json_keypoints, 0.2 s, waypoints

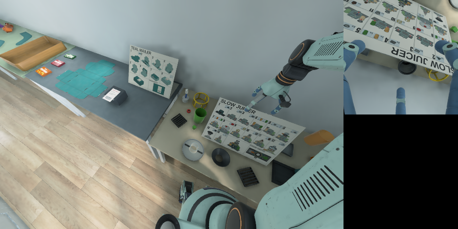R 471 -113 1075, -1 1 -100, 40 92 0, 122, tips 0 -70 147, 60 34 148, -59 34 147. Base. Camera 39 226 1528, 52 12 -85, 23 -97 0
{"arm": {"points": [472.4, -114.0, 1195.2, 442.9, -178.4, 1075.1, 499.6, -48.3, 1075.3], "thumb": [0.0, -70.5, 147.1], "index": [59.6, 34.1, 147.7], "middle": [-58.7, 34.0, 147.4]}, "base": [0.0, 0.0, 0.000]}

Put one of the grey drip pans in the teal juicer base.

{"arm": {"points": [505.5, -154.7, 1186.2, 467.5, -219.0, 1066.6, 541.7, -90.8, 1065.8], "thumb": [0.0, -73.0, 146.9], "index": [62.1, 35.6, 147.1], "middle": [-61.9, 36.3, 146.9]}}
